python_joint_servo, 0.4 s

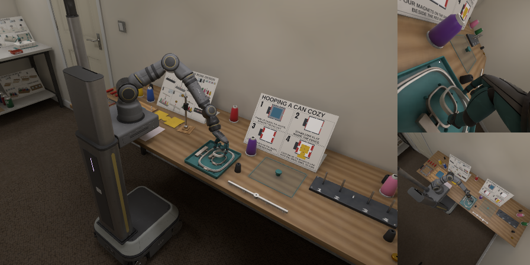R joints 32 56 -35 96 -26 13 61, 236 -476 838, -27 -1 -96, 1 -100 1, 30, tips 13 8 105, 13 67 105, 5 34 53. Torso joints 590. Base. Camera -736 -1081 1706, 66 51 -55, 62 -79 2
arm.servo_j([0.557, 0.981, -0.613, 1.672, -0.452, 0.235, 1.057])
arm.gripper.move(0.030)
arm.move_thumb(0.013, 0.008, 0.105)
arm.move_index(0.013, 0.067, 0.105)
arm.move_middle(0.005, 0.034, 0.053)
torso.move(0.590)
base.move(0.000, 0.000, 0.000)

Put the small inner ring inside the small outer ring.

arm.servo_j([0.552, 1.039, -0.614, 1.637, -0.439, 0.252, 1.082])
arm.gripper.move(0.015)
arm.move_thumb(0.014, 0.023, 0.103)
arm.move_index(0.013, 0.053, 0.103)
arm.move_middle(0.005, 0.033, 0.053)
